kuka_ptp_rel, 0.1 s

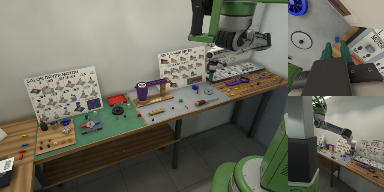R joints 119 77 -118 98 72 -65 -26, 446 -494 65, 0 1 -100, 22 -98 -1, 24. Torso joints 523. Base. Camera 263 938 793, 41 -73 -55, -88 -48 -3

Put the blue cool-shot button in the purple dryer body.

; hold
